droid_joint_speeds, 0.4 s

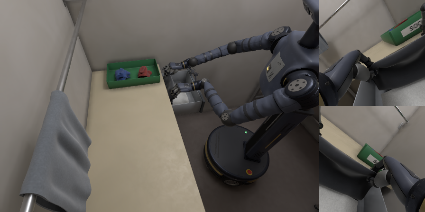R joints 45 36 -63 70 -13 -4 71, 714 -174 799, 55 26 -79, 71 35 61, 4, tips 15 35 125, 21 53 126, 5 53 126, -12 44 120, -28 88 110. L joints 37 1 -67 75 -41 -83 93, 626 3 798, 59 17 -79, -71 -35 -61, 2, tips 21 -35 125, 22 -54 126, 7 -51 126, -12 -48 120, -27 -49 109. Torso joints 665. Base. Camera 507 829 1636, 17 -63 -76, -97 -26 0

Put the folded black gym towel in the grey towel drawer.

[0.22, 0.05, -0.47, -0.07, 0.23, -0.07, 0.08, 1.00, 0.000, 0.000, 0.000, 0.000, 0.000, 0.000, 0.000, 0.000, 0.000, 0.000, 0.000, 0.000, 0.000, 0.000, 0.000, -0.08, -0.04, 0.07, -0.06, 0.15, 0.07, -0.03, 1.00, 0.000, 0.000, 0.000, 0.000, 0.000, 0.000, 0.000, 0.000, 0.000, 0.000, 0.000, 0.000, 0.000, 0.000, 0.000, 0.000, 0.000, 0.000, 0.000]
